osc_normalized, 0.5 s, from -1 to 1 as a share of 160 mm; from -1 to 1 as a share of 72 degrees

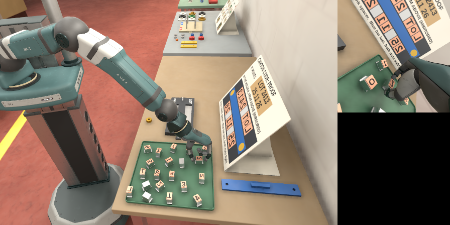R 403 633 33, 22 -5 -98, 21 98 0, 18, tips 15 24 124, 15 70 126, 6 43 75. Base. Camera 885 461 671, -77 11 -63, 18 98 -5

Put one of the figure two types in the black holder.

[0.000, 0.000, 0.000, 0.000, 0.000, 0.000, 1.00, 0.001, 0.018, -0.007, -0.001, -0.026, -0.003, 0.000, 0.000, -0.006, 0.000, 0.000, 0.000]
